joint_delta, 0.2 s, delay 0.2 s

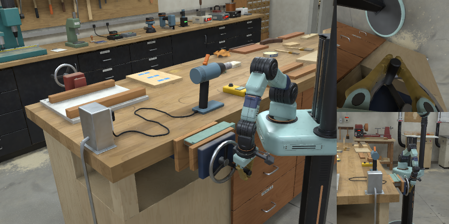R joints -54 45 111 -11 39 107, 216 169 759, -5 -27 -96, 69 69 -23, 3. Torso joints 653. Camera 368 1187 1425, 10 -92 -37, -99 -8 -7

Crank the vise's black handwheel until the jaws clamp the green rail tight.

R516635247516614458501
